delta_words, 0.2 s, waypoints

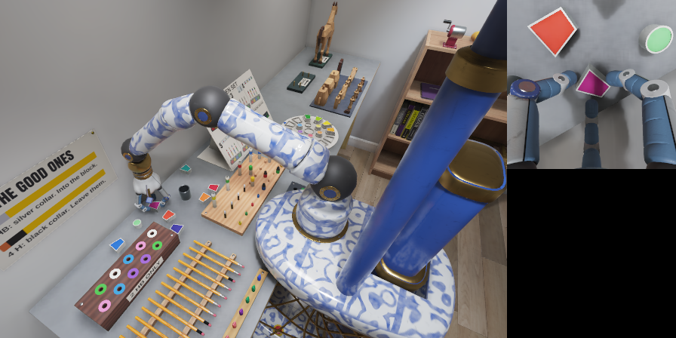R -348 789 616, 0 100 -1, -99 0 14, 40, tips 0 -29 147, 24 14 147, -24 14 147. Base. Camera 822, 1 70 71, 100 -2 0

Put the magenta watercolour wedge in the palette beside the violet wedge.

R down 8 tipaway 0 open 1t500500500i500500500m500500500 B500500500
